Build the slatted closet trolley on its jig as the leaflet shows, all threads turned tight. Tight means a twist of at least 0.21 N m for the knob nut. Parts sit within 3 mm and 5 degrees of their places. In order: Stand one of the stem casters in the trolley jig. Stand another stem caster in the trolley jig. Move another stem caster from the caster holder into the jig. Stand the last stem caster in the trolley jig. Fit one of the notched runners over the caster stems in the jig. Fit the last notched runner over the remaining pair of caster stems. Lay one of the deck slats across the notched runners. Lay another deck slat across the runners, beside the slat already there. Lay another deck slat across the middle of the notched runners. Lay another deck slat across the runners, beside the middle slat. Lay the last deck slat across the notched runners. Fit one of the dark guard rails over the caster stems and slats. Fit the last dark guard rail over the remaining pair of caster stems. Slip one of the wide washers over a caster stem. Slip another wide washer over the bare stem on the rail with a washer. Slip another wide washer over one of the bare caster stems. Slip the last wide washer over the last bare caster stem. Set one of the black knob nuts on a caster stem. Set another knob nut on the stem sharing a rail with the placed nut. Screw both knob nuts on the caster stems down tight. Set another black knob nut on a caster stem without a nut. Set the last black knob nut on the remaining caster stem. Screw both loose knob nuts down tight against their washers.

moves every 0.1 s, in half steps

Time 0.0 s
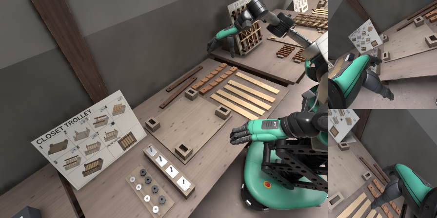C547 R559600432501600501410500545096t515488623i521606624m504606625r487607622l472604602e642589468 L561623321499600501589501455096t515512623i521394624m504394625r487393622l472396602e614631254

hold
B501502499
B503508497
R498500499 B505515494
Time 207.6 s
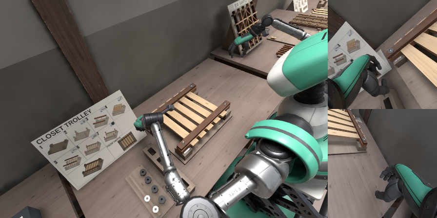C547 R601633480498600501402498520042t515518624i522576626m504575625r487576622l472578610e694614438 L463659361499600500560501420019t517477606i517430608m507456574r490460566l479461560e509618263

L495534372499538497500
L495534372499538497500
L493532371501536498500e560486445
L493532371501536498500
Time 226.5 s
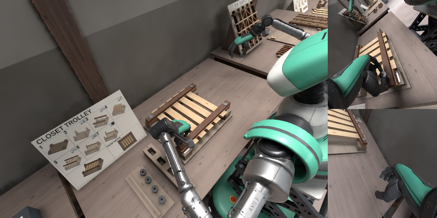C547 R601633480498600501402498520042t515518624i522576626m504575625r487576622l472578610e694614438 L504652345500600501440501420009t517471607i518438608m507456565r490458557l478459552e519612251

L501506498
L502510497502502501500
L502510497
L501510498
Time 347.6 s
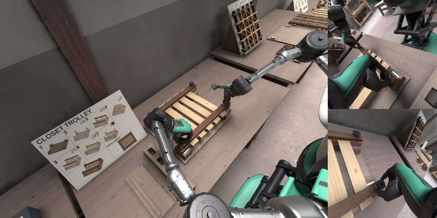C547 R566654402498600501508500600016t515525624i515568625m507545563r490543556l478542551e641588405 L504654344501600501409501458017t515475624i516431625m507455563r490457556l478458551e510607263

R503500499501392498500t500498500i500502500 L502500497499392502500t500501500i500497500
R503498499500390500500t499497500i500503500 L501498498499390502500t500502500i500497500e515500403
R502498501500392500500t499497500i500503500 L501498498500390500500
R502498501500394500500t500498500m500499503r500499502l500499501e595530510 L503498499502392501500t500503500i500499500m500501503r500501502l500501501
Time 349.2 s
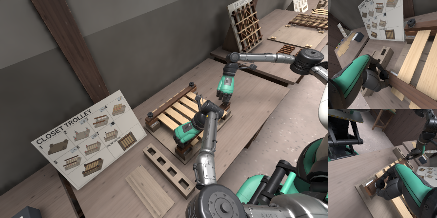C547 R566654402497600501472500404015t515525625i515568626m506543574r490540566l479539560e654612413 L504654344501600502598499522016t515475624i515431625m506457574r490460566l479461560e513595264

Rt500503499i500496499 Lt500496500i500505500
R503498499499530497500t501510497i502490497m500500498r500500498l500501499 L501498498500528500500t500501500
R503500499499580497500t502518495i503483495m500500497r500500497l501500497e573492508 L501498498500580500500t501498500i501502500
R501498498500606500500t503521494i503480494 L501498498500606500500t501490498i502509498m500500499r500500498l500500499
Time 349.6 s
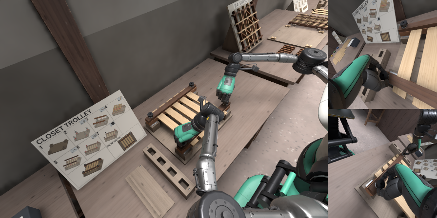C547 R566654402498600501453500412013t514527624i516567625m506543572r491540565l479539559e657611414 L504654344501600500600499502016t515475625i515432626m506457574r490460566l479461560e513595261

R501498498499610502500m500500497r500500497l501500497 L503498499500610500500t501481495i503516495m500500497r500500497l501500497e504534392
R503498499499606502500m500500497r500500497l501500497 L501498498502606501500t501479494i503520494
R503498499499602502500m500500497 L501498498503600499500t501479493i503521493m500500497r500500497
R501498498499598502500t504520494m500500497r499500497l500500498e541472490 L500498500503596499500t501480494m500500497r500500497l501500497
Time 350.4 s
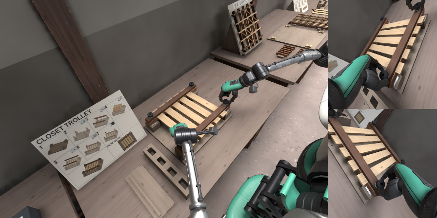C547 R567654402498600500411498545012t514528624i516566625m506543565r490540558l479540552e674602412 L504654344500600499504499400013t515472624i516433625m506457567r491460559l479461554e516607237

R500498500500602500500e434484504 L500498500503600499500m500500497r499499497l500499498e494496513
R500498500502604501500t505520494m500501498r500501499l500501499 L500498500503604499500
R499498497502608501500e401476493 L502498501501608498500
R498498499502610501500e393462483 L502498501501610498500m500499498r500499499l500499499
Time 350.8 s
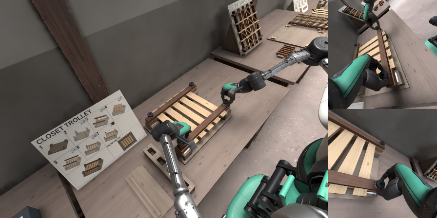C547 R567654402498600500467500594013t515528624i515566625m506544563r490541557l478541551e658599411 L504654344500600500434500425013t515472624i516433625m506457564r490459557l479460552e512607247

R498498499502612501500m500501500r500502499l500501499 L502498501501612498500
R498498499500610500500t503517495i502484495r500501499l500501500e400464464 L502498501500610500500t502483495i502517495m500499499e492496608
R498498499501578498500t501507498i501493498e431456464 L502498501498578499500t501493498i501507498m500500501
R500496500503536499500t500499500i501500500m500499500r500499501l500499501e466464474 L503496499498536499500t499500500i500499500m500501501r500501500l500501501
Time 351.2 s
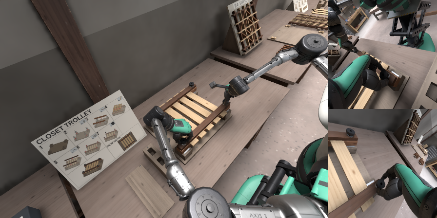C547 R566654402498600500530500596014t514527624i515567625m506545563r490542556l478542551e639591405 L504654344501600501402501480014t516473624i516433625m506456563r490459557l479459551e510606266

R500498500502478501500t500499500i500501500e514472492 L502498497499476502500t499501500
R502498501500426500500t501498500i500501500 L503498499499424502500t499501500i500498500
R503498499501398498500t501498500i500502500 L501500498497396501500t500501500i500498500e507502401
R503498499501390498500t500496500i500504500 L501496498499390502500t500503500i500496500
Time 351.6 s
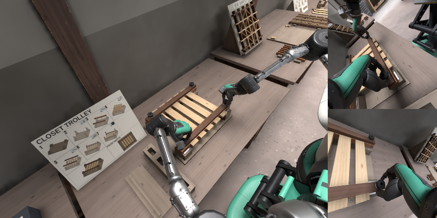C547 R566654402498600500486499599017t515524624i515569626m506544563r490541557l478541552e649588407 L504654344500600500420500440017t514475625i516431625m506456564r490460557l478460552e511607255

R503498499500390500500t500496500i500504500m500499505r500498503l500500502 L501498498500390500500t500503500i500498500
R500498500500392500500t500497500i500503500m500499507r500499506l501499505 L501498498502392501500e519502420
R500498500502398501500t500499500i500501500m500499507 L500498500502396501500t501502500m500500504r500501502l500500502
R500498500499404502500m500500506r500500503l501499502 L503498499502402501500m500500506r500499505l501501504
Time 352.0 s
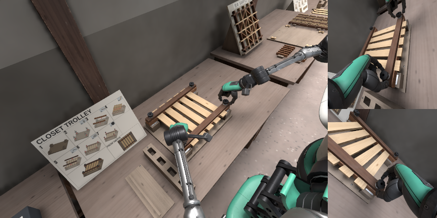C547 R566654402499600501415498553022t515521624i515573626m506543570r490540562l479540556e668595410 L504654344501600500495500400021t515478625i516429625m506457566r490460558l478460553e515607239

R500500500499408502500i500499500m500501505r500500502l500500502 L503500499502406501500i500499500m500501507r500500505l500501503
R499500502499410502500r500500502e529526502 L500500500501410503500i499499500m500500506r500501504l501502503e506488494
R500500500500410500500l500500502 L499500502501410503500m500500504r500501503l501501502
R499498502500408500500r500500502l500500502e494544510 L500498500499408502500m500499503l501500502
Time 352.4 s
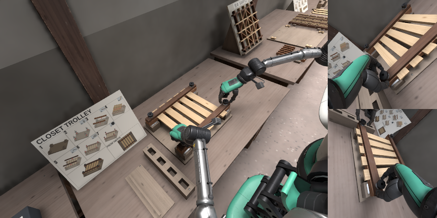C547 R566653402499600502400499490022t515521624i515572626m506544574r490540564l478540558e675601411 L505654344501600501557500418022t515479625i515427625m506457573r490461563l479462557e516605237

R499498502499406502500e472566515 L500498500499406502500r500500502
R501500503497400501500 L499500502499402502500l500500501e489456578
R502500501498394499500 L499500502499394502500r500500502l500500501
R498498499498390499500t500505500i499494500 L500498500498390503500t500494500i500505500r500499502l500500502
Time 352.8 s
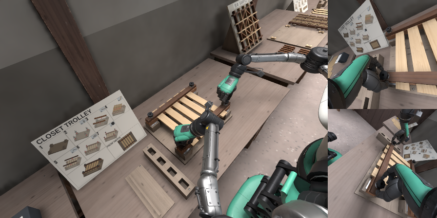C547 R566654402498600501433499426022t515521624i515572626m506544574r490540566l478540559e666611414 L505654344501600501598499478022t515479625i515427625m506457574r490461565l479462558e513597251

R499500497498388499500 L500498500496390502500e501464612
R499500497500410500500t500505500i500494500 L500500500497412501500i500505500
R501498498501450498500t500505500i501493500 L501498498499450502500t500499500i500501500
R501498498501482498500t500501499i500497499 L501498498499480502500t501493498i501507498m500500499r500500499l500499499
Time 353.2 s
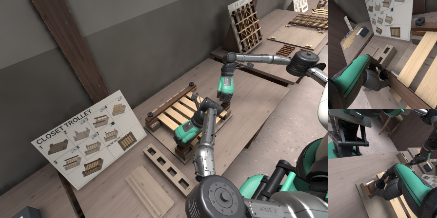C547 R566654402497600501480500402015t515525625i515567626m506544574r490540566l478540559e650613413 L504654344501600501595499530016t515474625i515431626m506457574r491460567l479461560e513593268

Rt500508498i501490497m500500499r500500499 L501498498t501485496i502514496m500500497r500500497l500500498
Rt501516496i502483495m500500497r500500497l501500498 Lt502480494i503519494l501500497
Rt502521494i504480493 Lm500500497r500500497l501500497
Rm500500497r500500497l501501497 Lt501481494i502518494m500500497r500500497
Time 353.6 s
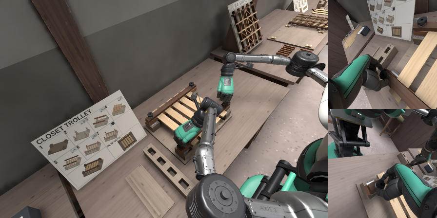C547 R566654402497600501480500402013t515526624i516565625m506544571r491540563l479540557e649614413 L505654344500600501595499531013t515472624i516433625m506456570r491460563l479461557e514593269

R501498498500524500500i503479493m500500497r500500497 L500498500500524500500m500500497l501500497
R501498498500566500500m500500497l500500498e563494508 L500498500500568500500m500500497r499500497e495508440
R503498499500598500500t502520494m500500497r500500497l500500498 L501498498500598500500i503518495m500500497r499500497l500500498
R502498501500610500500m500500497l500500498 L501498498500608500500m500500497l500500498e500534397
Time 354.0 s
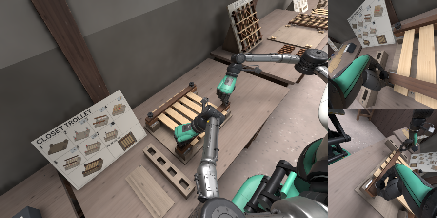C547 R566654402498600501435500424013t514527624i515565625m506544568r491540560l479540555e660613414 L504654344501600500598499480013t515472624i515433625m507456567r490460560l479461554e513595258

R502498501499608502500m500500497r499500497l500501498 L501498498501608498500m500500497r500499497
R502498501499604502500e569474491 L501498498503604499500m500500497l500499498
R503498499499598502500m500500497r500501498l500501498 L501498498503598499500
R503498499501596503500 L502498501503594499500
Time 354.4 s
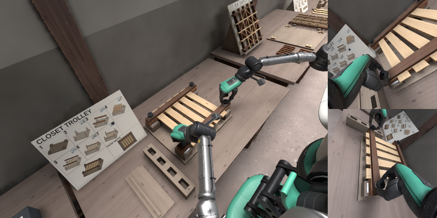C547 R566654402499600500402499480013t514527624i515566625m506544565r490540558l478541553e674608413 L504654344500600500565500424012t515472624i515433625m507456564r490459557l479460552e515604240

R503500499501594503500 L502498501501592498500i503519494m500499499r500499499l500499499
R500500500501594503500t504520494m500501499r499501499l500500499 L500498500501592498500e505510489
R500500500500594500500 L500498500501592498500
R502498501500596500500 L500498500501596498500r499499499l500499500
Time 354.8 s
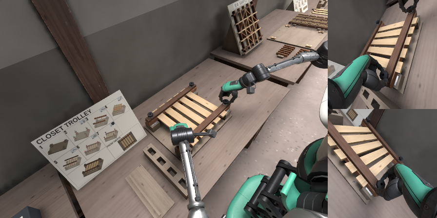C547 R566654402498600500415499553013t515527624i515566625m506545563r490541556l478542551e672604412 L504654344500600500495500400013t515472624i515433625m507455563r490458557l478459551e516606237

R502500501502604501500r500502499 L500500500501604498500
R500500500502610501500e403476497 L500498500501610498500
R500498500501612498500 L502498501501612498500
R500498500501612498500e391480482 L503498499501612498500
